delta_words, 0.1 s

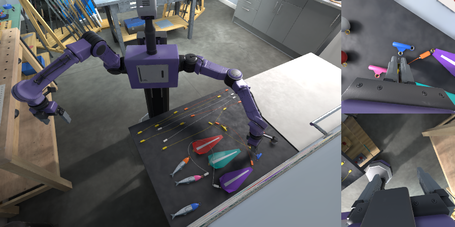R -557 661 436, 0 100 0, -100 0 -6, 94. L 511 899 393, 25 94 -23, -69 0 -73, 11. Base. Camera 934, 0 81 59, 100 -1 0

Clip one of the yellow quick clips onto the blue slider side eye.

R right 0 L right 1 down 1 near 3 close 11
